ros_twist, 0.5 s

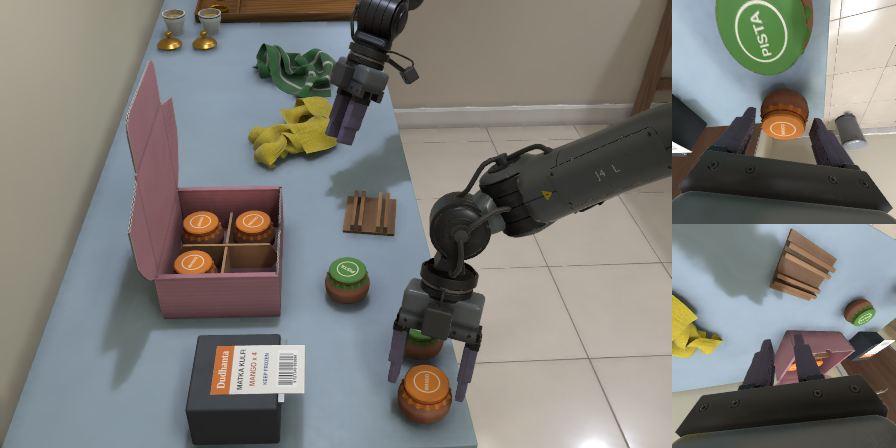R 292 -110 138, 26 41 -87, -62 77 18, 30. L 110 325 56, 7 39 -92, -98 17 0, 76. Base. Camera 147 880 754, 12 -77 -63, -99 -16 1

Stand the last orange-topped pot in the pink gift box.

right_twist: {linear: {x: 0.000, y: 0.000, z: 0.000}, angular: {x: 0.00, y: 0.00, z: 0.00}}
right_gripper: {position: 0.030}
left_twist: {linear: {x: 0.000, y: 0.000, z: 0.008}, angular: {x: 0.00, y: 0.00, z: 0.00}}
left_gripper: {position: 0.051}
cmd_vel: {linear: {x: 0.000, y: 0.000}, angular: {z: 0.000}}
